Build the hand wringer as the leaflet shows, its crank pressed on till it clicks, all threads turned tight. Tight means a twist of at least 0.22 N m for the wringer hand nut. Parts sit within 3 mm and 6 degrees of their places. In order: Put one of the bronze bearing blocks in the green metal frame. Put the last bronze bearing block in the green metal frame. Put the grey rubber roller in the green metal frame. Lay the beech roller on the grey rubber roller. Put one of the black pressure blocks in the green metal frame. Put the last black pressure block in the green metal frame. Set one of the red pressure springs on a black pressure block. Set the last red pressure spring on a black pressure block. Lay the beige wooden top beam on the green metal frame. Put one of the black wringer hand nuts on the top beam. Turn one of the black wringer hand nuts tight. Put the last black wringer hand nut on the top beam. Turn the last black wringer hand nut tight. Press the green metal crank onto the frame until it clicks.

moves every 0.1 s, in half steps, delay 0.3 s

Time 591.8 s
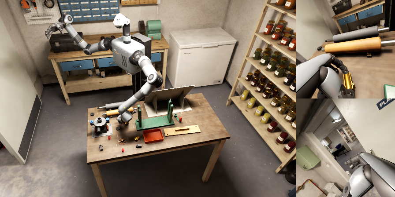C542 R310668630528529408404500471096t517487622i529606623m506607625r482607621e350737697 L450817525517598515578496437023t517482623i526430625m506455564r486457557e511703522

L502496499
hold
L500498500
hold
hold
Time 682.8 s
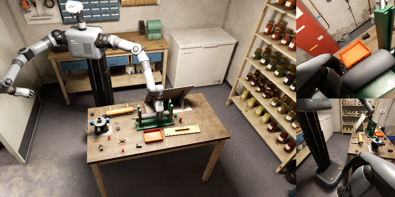C542 R264756543484583554599514507019t517522623i526571625m506544575r487540566e256697598 L517796528490599513478485596043t516484624i526425625m506425625r485424621e479686600

L499502503t503463489i498521494m500514496r501506499
Lt501487498i499507499m500505499r500502500
L498500505500500500500t500501500i500499500m500499500r500499500
Li500499500m500499500r500499500
Lt500501500i500498500m500498500r500498500
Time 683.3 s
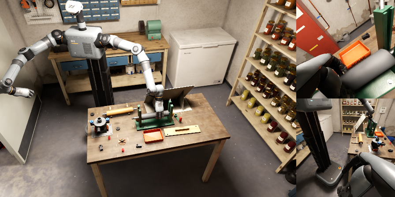C542 R264756543484583554599514507019t517522623i526571625m506544575r487540566e256697598 L517796528490599513478485596043t516485624i526426625m506425625r485425621e479687600

Lt500501500i500498500m500498500r500498500
Lt500505500i500495500m500495500r499494500
Lt501508499i501489499m500489499r499489500
Lt501508500i501486500m500487499r499487499
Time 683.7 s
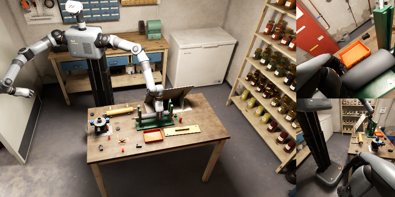C542 R264756543485583554599514507019t517522623i526571625m506544575r487540566e256697598 L517796528491599513478486596048t516487624i526423625m506423625r485423621e479686600

Lt501504500i501492500m500493499r499494499
L500496500t500501500i500499500m500501500r500500499
L501474497t500498500i500504500r500503500
L502448495
